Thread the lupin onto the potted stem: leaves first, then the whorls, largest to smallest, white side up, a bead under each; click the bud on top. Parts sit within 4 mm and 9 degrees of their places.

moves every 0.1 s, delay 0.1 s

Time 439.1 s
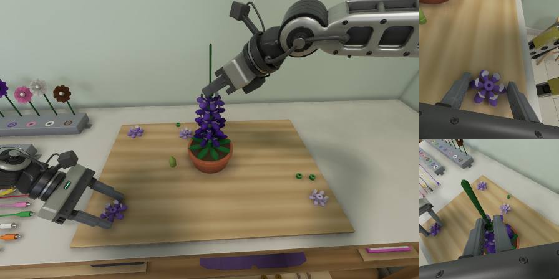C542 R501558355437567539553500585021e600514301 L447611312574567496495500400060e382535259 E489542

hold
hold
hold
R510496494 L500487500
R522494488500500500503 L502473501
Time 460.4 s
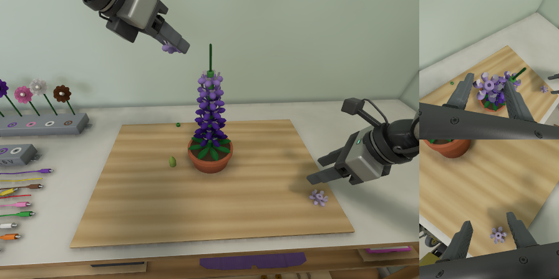C542 R565594323464588532566500575057e630535251 L487530357554567552569500428049e421480269 E489542

R513522494499501499500 L522488495
R506516497 L516496498
R501508500 L508501500
R500503500 L503501501
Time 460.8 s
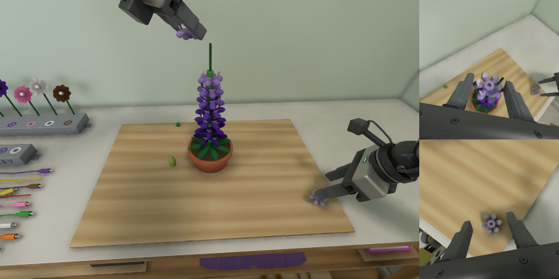C542 R568601322465588531567500574057e630535249 L494527356554567551569500427049e425478268 E489542

hold
R500500500 L500500500
L502500500
L511500499
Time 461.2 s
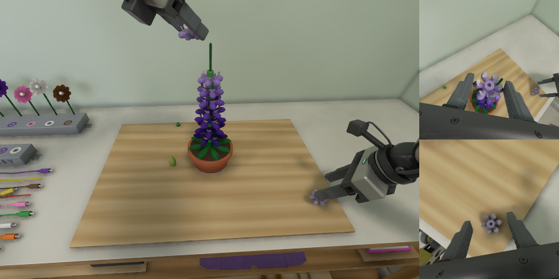C542 R568601322465588531567500574057e630535249 L495527356554567551569500427049e425478269 E489542

L521500499
L522501499
L516502500
L508504500
